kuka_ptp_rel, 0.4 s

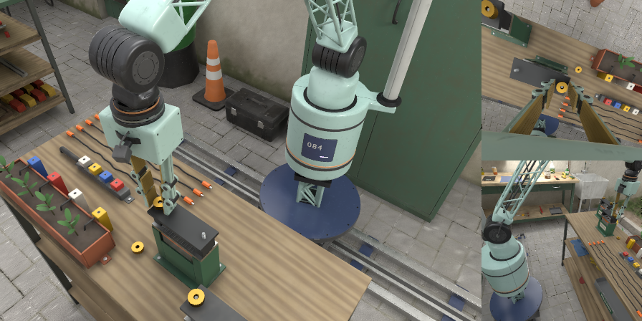R joints 21 32 87 0 61 167, 794 -291 1054, 0 0 -100, -14 -99 0, 37. Torso joints 23. Base. Camera 1239 35 1695, -67 -21 -71, -30 95 0

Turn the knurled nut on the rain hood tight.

PTP_REL {A1 -0.04, A2 -0.01, A3 0.06, A4 -0.05, A5 0.01, A6 -15.94}
